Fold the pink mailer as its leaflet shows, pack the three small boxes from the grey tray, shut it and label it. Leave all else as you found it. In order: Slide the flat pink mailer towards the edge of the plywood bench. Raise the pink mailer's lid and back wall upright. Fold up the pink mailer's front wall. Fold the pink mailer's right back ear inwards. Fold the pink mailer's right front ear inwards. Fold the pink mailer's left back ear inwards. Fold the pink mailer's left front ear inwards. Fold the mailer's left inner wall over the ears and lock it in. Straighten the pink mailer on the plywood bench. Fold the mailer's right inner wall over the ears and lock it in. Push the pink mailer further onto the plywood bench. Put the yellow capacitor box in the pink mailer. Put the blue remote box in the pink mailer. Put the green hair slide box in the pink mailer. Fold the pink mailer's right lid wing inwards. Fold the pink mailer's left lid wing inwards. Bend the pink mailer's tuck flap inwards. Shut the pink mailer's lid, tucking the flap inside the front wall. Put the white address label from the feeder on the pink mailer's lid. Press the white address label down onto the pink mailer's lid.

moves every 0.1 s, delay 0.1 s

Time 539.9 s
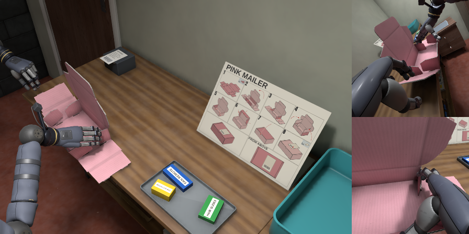C542 R403729476493583556598495519096t515464606i522630606m504631608r487631605l469625583e384721369 L346714534537591481420541543046t515484624i524423626m507422625r490460566l478461560e254667505

R503509500 L502533499498499499500e509526494
Ri492501499m504493504 L509519493500500501500
Ri492500499 L514498490501500502500
L517484490503502506500
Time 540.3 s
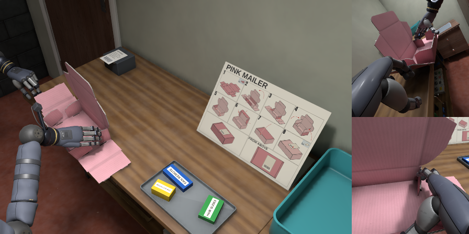C542 R403729477493583556598495519096t514463606i522630607m504631608r487631605l469625583e384721369 L345725534540589478420545540046t515484624i524423626m507422625r490460566l478461560e256676503

Rt494503501m505492504 L518479492505504510500
L514484496504503508500
Rt494503502
Rt495503502 L502500501
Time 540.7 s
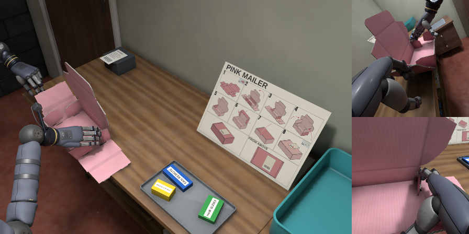C542 R404729477493583556598495519096t514463605i522630607m504631608r487631605l469625583e384721369 L351718530530594481418535545046t515484624i524423626m507423625r490460566l478461560e259671505

Ri491500499
Rt495503502
hold
Rt495503502
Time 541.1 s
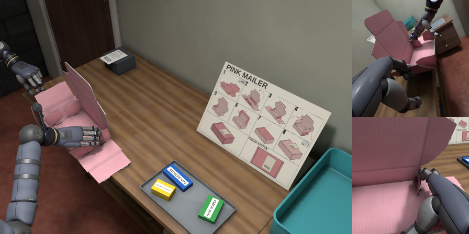C542 R404729477493583556598495519096t514463606i522630607m504631608r487631605l469625583e384721369 L351718530529594482418534545046t515484624i524423626m507423625r490460566l478461560e259671505

L502501500
Rt495503502
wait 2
R503508501499500503500i490500499m506492504
R504508501499501505500e507497501
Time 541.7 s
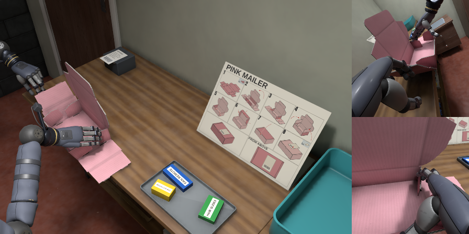C542 R404729476493583556598495519096t515463606i522630607m504631608r487631605l469625583e384721369 L351718530529594482418535545046t515484624i524423626m507423625r490460566l478461560e259671505

R504508502499502504500i490499499e509495502
R504507501499504503500e507496503
R504508502499506502500e503497504
R503508503499507502500m506492503e502497505
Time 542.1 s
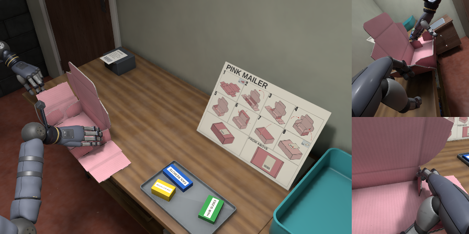C542 R404729477491583555599500517096t514464606i522629607m504630608r487631605l469625583e387720371 L352718530529594482418535545046t515484624i524423626m507423625r490460566l478461560e259671505

R503508503500507501500t496503502i489501498m506493503e501498506
R503508502500507500500e500499505
R502508502499506500500t498503502i488502497e499499504
Rt498503502
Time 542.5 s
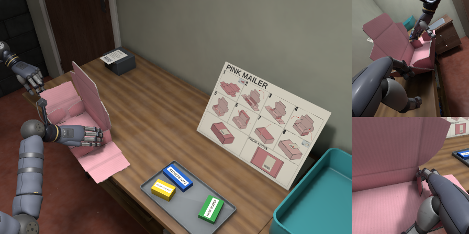C542 R405729478495583556600501508096t513464606i522628608m504630609r487631605l469625583e389718373 L352718530529594482418535545046t515484624i524423626m507423625r490460566l478461560e259671505

Rt499503502i488503497
Rm507494502
L500501501
Rt500503502i487503496 L495501506
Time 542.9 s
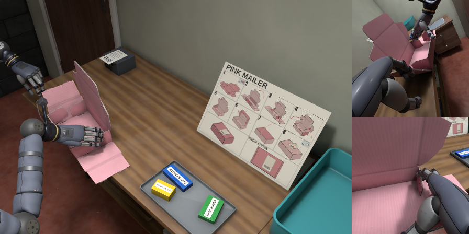C542 R406729478496583556600501506096t513464606i522629608m504630608r487631605l469625583e389718374 L352718530529594482418535545046t515484624i524423626m507423625r490460566l478461560e259671505

R501508501500501500500 L490500511
Rm507493503 L490495513
Rt500503502 L493487513
L499476512
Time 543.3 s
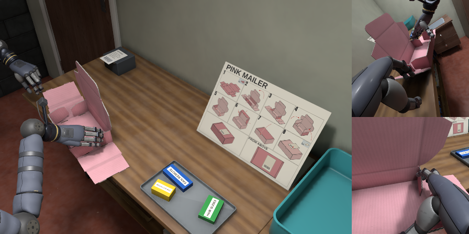C542 R405729478495583556600501507096t514464606i522630607m503631608r487631605l469625583e389718374 L348717533529594482418535545046t515484624i524423626m507423625r490460566l478461560e259670505

Rt500503503 L508469508501501501500e509482505
Ri486501497 L523473498504505505500
Ri486501496m508492504 L538483488508509510500
L547493481510512512500
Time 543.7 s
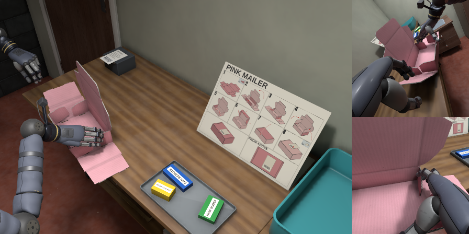C542 R406729478495583556600501507096t516464606i522630607m503631608r487631605l469625583e389718374 L349707537528594483418533547046t515484624i524423626m507423625r490460566l478461560e264664507

Rt498503502 L549500477511514513500
L547506472509513513500
L544509467506511511500e554490486
Rt497503502 L538513461502508509500e541496485
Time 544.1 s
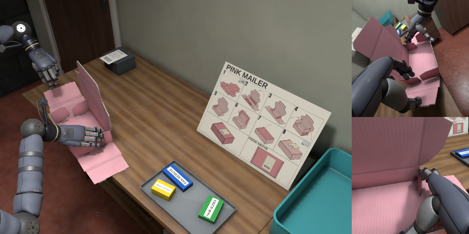C542 R406729478496583556600501506096t516464606i522629607m503631608r487631605l469625583e389718374 L371705526505600494426508567046t515484624i524423626m507423625r490460566l478461560e288658504

Ri486502497 L532516458498506507500e533504485
Rt497503502i485502497 L528520456496504505500e529509487
Rm509492505 L526522459496504504500
Rt497503502m509491505 L518530467497503504500
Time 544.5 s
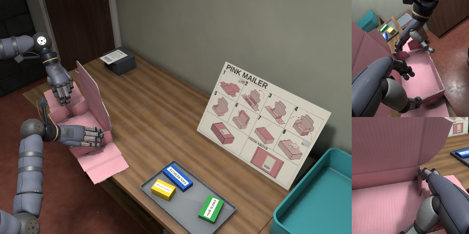C542 R406729478496583556600501506096t516464606i522630607m503631607r487631605l469625583e389718374 L383710510494600494432500573046t515484624i524423626m507423625r490460566l478461560e304659498

Rt497503502 L508538478
L500543488499500501500
L496542494
Ri485501496 L494535496
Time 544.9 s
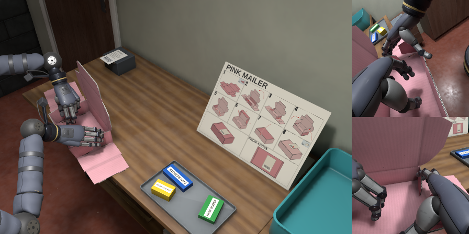C542 R406729478496583556600501506096t515464606i522630607m503631608r487631605l469625583e389718374 L389724497489599491435500576046t515484624i524423626m507422625r490460566l478461560e310667493

Rt497503502 L493525496e492510501
Rm510491504 L492515496
L492507495
Ri485502496 L495503496
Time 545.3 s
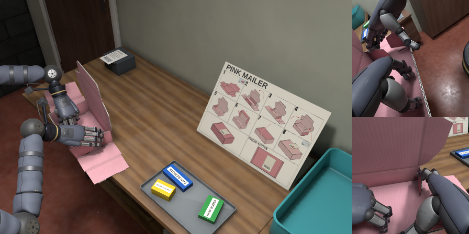C542 R406729478496583556600501506096t515464606i522629607m503631608r487631605l469625583e389718374 L386738495489599491435500576046t515484624i524423626m507422625r490460566l478461560e307672493

hold
Ri484502495m510491504
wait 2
R501508500 L499502498t501499500
R502508499m511490504 L500502497
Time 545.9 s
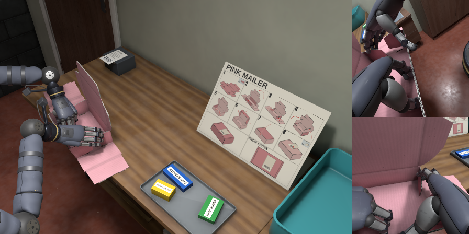C542 R406729478496583556600501506096t515464606i522629607m503631608r487631605l469625583e389718374 L385738494490599491434500575046t514484624i523423626m507423625r490460566l478461560e305673494

R502507499500501501500t498503502 L499502495500499500500
R503507499 L499501493500498500500i502499500
R503508499500500500500 L498501493499497501500t502499500i502497500
R503508498i483503495 L498502493499497501500
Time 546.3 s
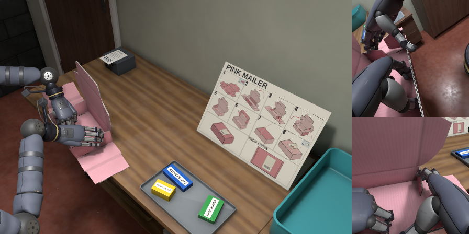C542 R406729478495583556600502507096t515464606i522629607m503630608r487631605l469625583e389718374 L385738492491599491433500574045t514484624i523425625m507423625r490460566l478461560e303673495

R504508498 L498502493500497501500i502496500
R504508499500501501500i483504494 L498502493500497501500i502495500
R504508499i483505494 L499502492499497500500
R505508499499501500500i483506493m512492504 L499502492499497500500i503495501
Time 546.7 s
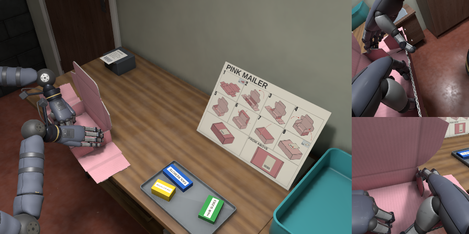C542 R406729478494583556600501509096t515463606i522627608m503630608r487631605l469625583e390718372 L384738491491599491429500571045t514484624i523425625m507423625r490460566l478461560e299673497

R505508499 L499501492499497501500t503499500i503495501
R505509499500501500500i483507492 L499502492499497501500
R504510498500500500500t500503502 Li502495501
R504511497i482508491 L500502495
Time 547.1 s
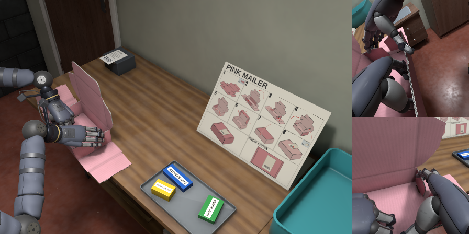C542 R406728477493583556599501511096t514464606i522627609m504630608r487631605l469625583e390717372 L383738488492599490425500566046t514484624i524424625m507423625r490460566l478461560e297673498

R504511498499501500500
Ri482509490 Li502496500
Rm512490504 Lt503498500
Rt497504503i481509489
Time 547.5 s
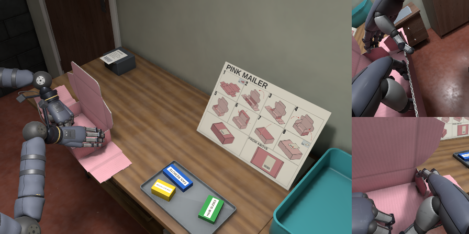C542 R407729476492583555599501513096t516463606i522628609m504632608r487631605l469625583e391717370 L383738488492599490425500566046t515484624i524423626m507423625r490460566l478461560e296673498

Rm512489504 L501500498
R504510501i481509488 L504495501
R503509501500501501500t496504503 L508488505500500500500
Ri481510488 L510477511503501497500i501499500e503484504
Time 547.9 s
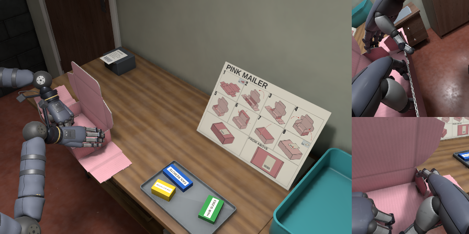C542 R407729476492583555599501513096t516463606i522628609m504632607r487631605l469625583e391717371 L384737488491599490425500566047t515483624i525420626m507423625r490460566l478461560e297673498

Rm512488505 L510470516506501494500i499502500
Rt495504502 L508465520507501492500t500501500i498503500
Rm512485506 L504465522507501492500t498501500i498503500
Ri482506490 L495468529505499492500
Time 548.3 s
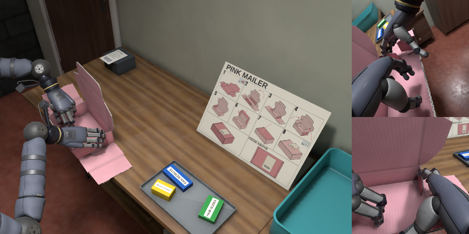C542 R407729476492583555599501512096t516463606i521631606m504634606r487631605l469625583e391718370 L388725494499600497426501567046t517482624i525421626m507423625r490460566l478461560e296666500

Rm512484507 L485474537502496492500
Rt495504503m512483507 L476481543499494493500i500501500e468494510
Ri482506491 L471486544497493494500e467497508
Rm512482508 L469488545496492494500e468500506
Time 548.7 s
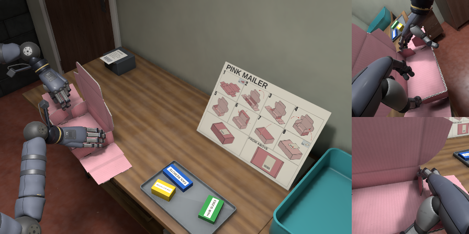C542 R407729476492583555599501512096t515463606i521631606m504633606r487631605l469625583e391717371 L382713509511599501423508563046t516483624i524422626m507423625r490460566l478461560e285662505

R502507500500500500500i482505491 L469491544495491493500e469503504
Rm512481508 L469498542492490492500
Rm512481508 L470507539490490490500
Rm512481508 L473512536489490489500
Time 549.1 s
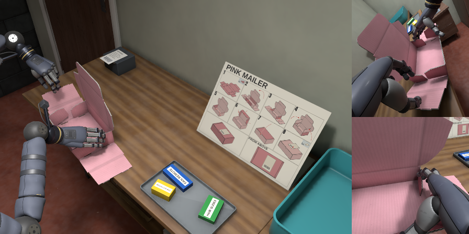C542 R407729476492583555599501512096t516464606i521630606m504632607r487631605l469625583e391717371 L368709528522597495417521551045t515483624i524423626m507423625r490460566l478461560e272664506

Ri482506492m512481508 L475515532489490490500
Rm512480508 L481521525491492491500
L487527518493494493500
Rt494504503 L496532507496496496500e506514496
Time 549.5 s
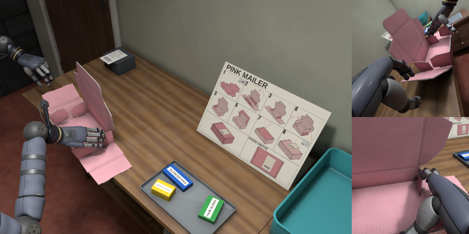C542 R407729476492583555599501512096t516464606i521630607m504632607r487631605l469625583e391717371 L358715541539591485416542534045t515483624i524423626m507423625r490460566l478461560e266672505

Rt494504502m512479507 L503530498499499499500e508511496
L509514492500502502500e507505497
Ri482507491m512479508 L513497487501504503500e503497501
L514483487503506507500
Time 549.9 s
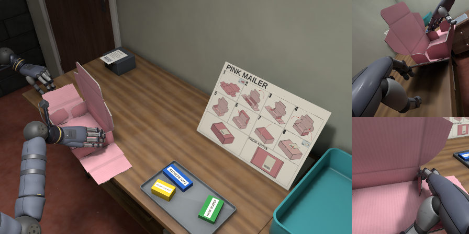C542 R407729477492583555599501512096t515463606i521629607m504632607r487631605l469625583e391717371 L358725541542589482416545531045t515483624i524423626m507423625r490460566l478461560e269677503

L513481488505508511500
Rm512478508 L510487492504506508500i501498500
hold
L501501500
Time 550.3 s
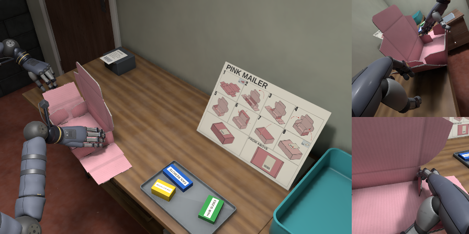C542 R407729477492583555599501512096t515463606i521629607m504632608r487631605l469625583e391718371 L362718537531594484415535540045t515483624i523424626m507423625r490460566l478461560e272671505

Rm512478508
Rt495504503
Rm512477508 L504499497501503500500
Rm512477507 L512495488503509500500i500501500
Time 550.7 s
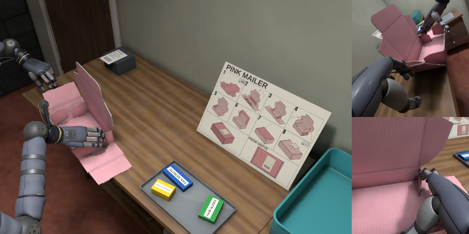C542 R407729477492583555599501512096t515464606i521629607m504631608r487631605l469625583e391718371 L362718537530594484415534541046t515483624i524422625m507423625r490460566l478461560e272671505

Ri482508490 L520492480505515500500
L522492478506517500500
R502508500500501501500t495504502 L521494479507517498500
R502508501500502501500m512477507 L519495480506517495500
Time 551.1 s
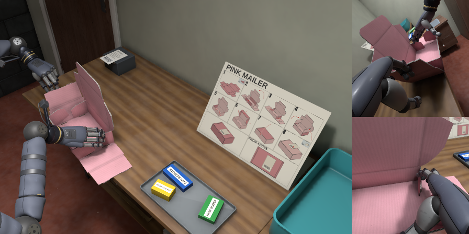C542 R407729477493583555599501512096t515464606i521629608m504631608r487631605l469625583e391718371 L367716531528595484423532556045t515483624i524423625m506423625r490460566l478461560e280669504

R503507502500504501500i482508489 L518497482505516493500
R504507503500505501500t496504503 L517499483503514491500e517499496
R504507503500505501500 L516501483501511490500
R504507502500504500500t498504503i482510488 L515504485498507489500m500499501
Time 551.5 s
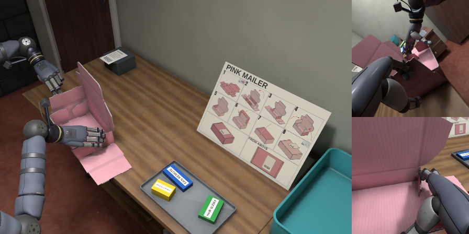C542 R408729477494583556600501508096t513464606i521628608m504630608r487631605l469625583e390718372 L376713521534593485445533576045t515483624i524423625m506423625r490460566l478461560e289669502

R503507502500503500500 L512506487496504490500
Ri482511487 L507505493497502494500
Rt498504503 Li500499500
Rm513479507 Li500497500m500499500
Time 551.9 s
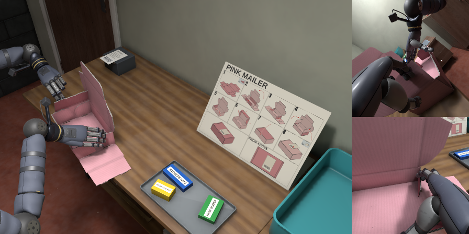C542 R408729478496583556600501505096t514464606i521628608m504629608r487631605l469625583e390717374 L381714516545587479455542579044t515483624i524425625m506423626r490460566l478461560e291673500

Rt499503502i482512486 Li500496500
Rm513480507 L502502499
Rt499503502 L505505495500502500500i500495501
Rt500503502i482513485 L508509491501504500500
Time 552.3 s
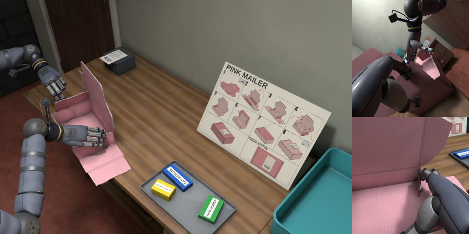C542 R408729478496583556600501505096t514464606i521628608m504629608r487631605l469625583e390717374 L381714515545586478456543579044t515483624i523425625m506423626r490460566l478461560e291673500

L510512489503504501500i501494501
R502507502 L510512489505502502500
R502506502500502500500i481514484m513480506 L509513491508499503500i501494500
R503504503500502499500 L507515494510497505500
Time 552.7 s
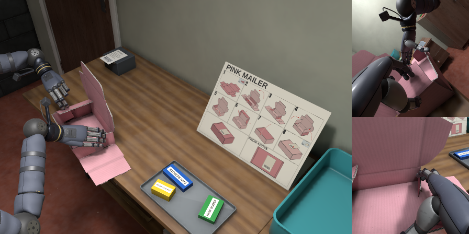C542 R408729478496583555600501505096t514464606i521628608m504629608r487631605l469625583e390717374 L385718511543588481459538583046t515483624i523423625m506422626r490460566l478461560e294674499

R503503504t500503502m514481506 L506515496512496507500i501496500
R502502503501502498500i482514483 L505513496511496507500
R502502502 L503508498506497504500
Li501500501
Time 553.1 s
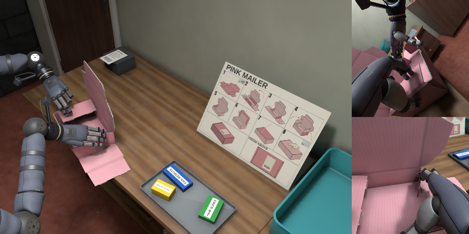C542 R409729478498583555600500504096t514464606i521629608m504629608r487631605l469625583e389717375 L387723509537593496453522585047t515483624i524419625m506422626r490460566l478461560e291674500

L500503502i501502501
Rm514482506
R502503502t501503502 Li500504500
hold
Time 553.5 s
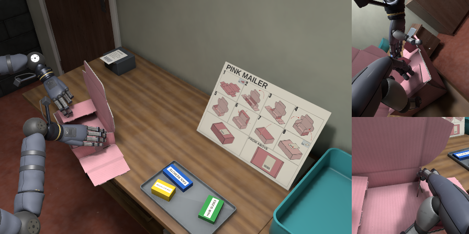C542 R409728478498583555600500504096t514464606i521630607m504629608r487631605l469625583e389717375 L387724509536593498452521585048t515483624i524419626m506422626r490460566l478461560e291673500

Rm515482506 L501507501505500501500t500495500i499506499m500506499
Ri481512484 L502516500512501503500
L503521500516500505500i500506500m500506500e500494502
Ri481510485m515483505 L502523500516499507500t500501500i501500500m500505500e503491502
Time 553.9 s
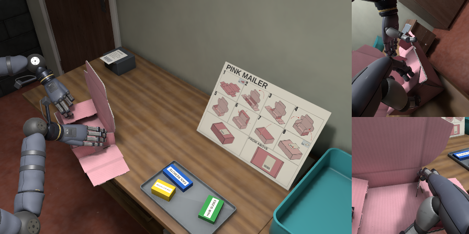C542 R409728478498583556600500504096t516464606i517637601m508623611r487631605l469625583e389717375 L387727509534594508452511587041t515481624i523422625m506427625r490460566l478461560e290673500

Ri496494504m511496501 L501524503516498509500t500493499i500504500m500503500
Ri505489511m503508498 L500528506516497510500r500500498l501500499
Rt499500501i504488511m497513496 L498529510514498509500l501500498
R503504506499502500500t498500500i504492508m495515494 L496528513509501508500r500499498
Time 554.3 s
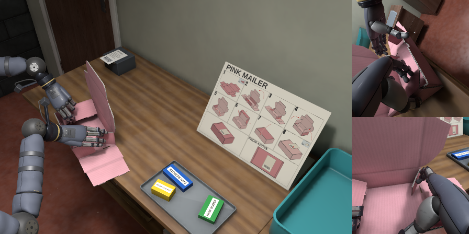C542 R409728477499583556600499503096t517466608i521636601m511617614r487631605l469625583e389717375 L389728508527592527450489586045t516485625i522419625m506431622r490460565l479461559e292668501

R503504506499503500500t498499500i501495504m495512494 L495528515504503506500
R503504507500503500500t497499499m496505497 L494527517499504503500
R502504507500503500500 L493525519495504501500
R502504507i499499501 L492524519493504500500
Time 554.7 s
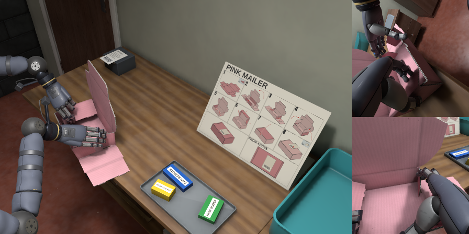C542 R409728478501583556600499498096t515464607i523630607m504631608r487631605l469625583e388717376 L388728509529593523455492589044t517482625i522417626m506429622r490459564l479461558e293668501

R502504506499503500500t499500500 L492522516491504499500
R503504505499503500500i498500500m500499500 L492521514491504499500
Ri497500500m501499500 L493520512491504499500r500500499l500500499
R502504505500502499500 L493519512492504500500
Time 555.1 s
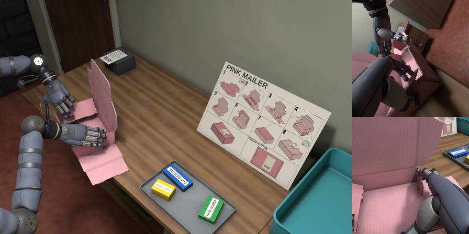C542 R409728479503583556600500495096t514464606i522630607m503631608r487631605l469625583e387717378 L387728511537593506461509592041t515478624i523418626m505426623r490459564l479461558e295673499

Ri497500500m501498501 L494518510493504500500
Rt501500500m502498501 L494517509494503501500
Rt501500500 L495516506497502501500
L495515505500501502500
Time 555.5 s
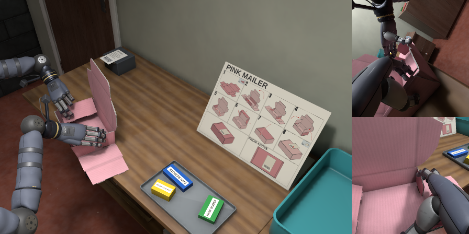C542 R409728479504583556600499495096t514463606i522629607m503631607r487631605l469625583e387718378 L387729513542591493467523592041t515477624i523418626m505423625r490459563l479461557e301675495

hold
Rt501501501m502497502
Rt502501501i497501499
R501504503499501500500 L496513505
R499505503499501502500i496501499 L496512504
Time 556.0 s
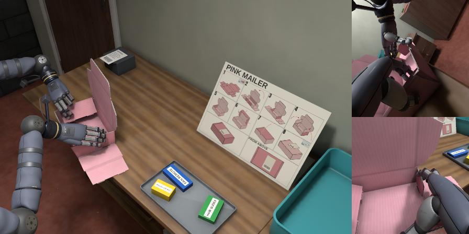C542 R409728479504583556600499495096t514463606i522629608m503631608r487631605l469625583e387718378 L387730513542590492467523592041t515477624i523418626m505423625r490459563l479461557e302675495

R497505504500502502500m503497502 L497511504
R496505506500504502500 L497510504
R495505507500505502500 L497509503
R496505507500504502500e497498508
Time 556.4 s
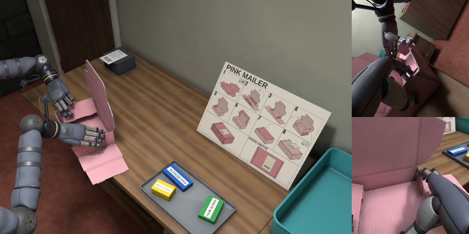C542 R408729480503583556600501492096t516464606i522629607m504631608r487631605l469625583e385718379 L387729513542591492467523592041t515477624i523418626m505423625r490459563l479461557e302675495

R497504506i495501499
Rt500501501i495500499m502495502
Rt500501501i495500499
hold
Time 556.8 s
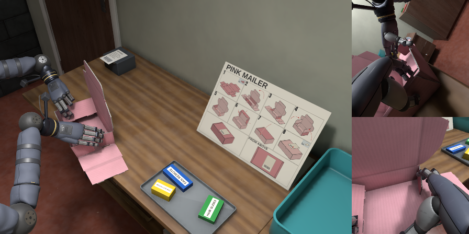C542 R407729481504583556599502490096t516464606i522630606m504632607r487631605l469625583e385717382 L387729513541591492467523592041t515478624i523419626m505424625r490459563l479461557e302675495

hold
Rm502494503 L498506502501499503500t500497499m501505499
Rt499501501i494500500 L499502500501498504500t500501500i501505500m501502500r500500501l500500501
L500499499501497504500t500505500i501503499m501498500r500500502l500500502
Rm502493503 L500496499500497504500t500506500i501501499m501496500
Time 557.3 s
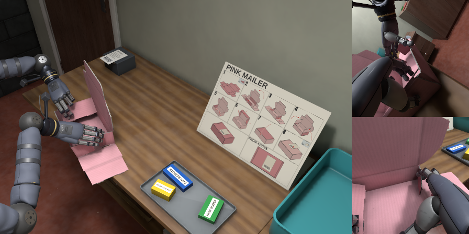C542 R407729481504583556599502490096t515464606i522630607m504632607r487631605l469625583e385717382 L387729512539592494465521591043t515480624i523420626m506425625r490460563l479461557e301674496

L500493498500497503500t500505500i500501499r500500502l500500502
Rt500501500i494499499 L501492497500498502500i500501500
R501504501500502500500 L501495498500499502500t500501500i500502500
R502504502500504500500
